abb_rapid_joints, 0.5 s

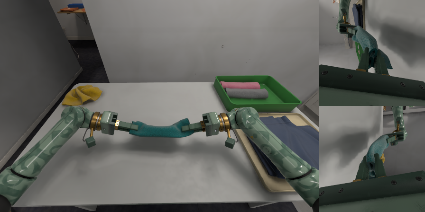R joints 34 38 -28 102 130 -79 35, 472 -103 109, -1 95 -33, -18 32 93, 13. L joints 35 37 -27 102 128 -80 35, 478 98 109, 0 -94 -34, 20 33 -92, 13. Torso joints 236. Base. Head 0 45. Camera 192 0 522, 71 0 -71, 0 -100 0
T_ROB_R: MoveAbsJ [34.2,38.4,-28.0,102.0,130.0,-79.4,34.6], vmax, fine, tool0;
T_ROB_R: g_MoveTo 13.3;
T_ROB_L: MoveAbsJ [34.7,36.7,-27.4,101.6,127.9,-80.1,35.1], vmax, fine, tool0;
T_ROB_L: g_MoveTo 13.4;
Set_torso [236.2];
Set_base [0.0,0.0,0.0];
Set_head [-0.1,45.0];

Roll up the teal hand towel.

T_ROB_R: MoveAbsJ [34.0,35.9,-25.3,101.7,127.5,-83.8,22.5], vmax, fine, tool0;
T_ROB_R: g_MoveTo 8.7;
T_ROB_L: MoveAbsJ [35.1,34.8,-25.7,101.1,126.1,-84.0,21.9], vmax, fine, tool0;
T_ROB_L: g_MoveTo 7.2;
Set_torso [235.3];
Set_base [0.0,-0.1,0.0];
Set_head [0.0,45.1];
